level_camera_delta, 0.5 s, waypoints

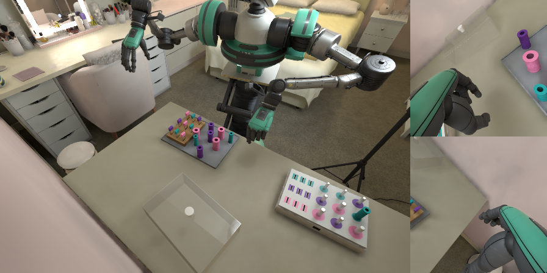R -291 413 838, 0 100 0, -42 0 -91, 96, tips 15 -12 123, 21 106 124, 4 106 125, -13 107 122, -28 104 102. L 185 602 559, 1 100 0, 59 -1 81, 19, tips 15 -23 124, 15 -70 126, 6 -43 74, -10 -40 66, -22 -39 60. Base. Camera 719, -1 73 69, 100 2 0

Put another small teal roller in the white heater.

R500500500 L428518570500522500501t500500501i500500500m500500500r500500500l500500500 B500500500
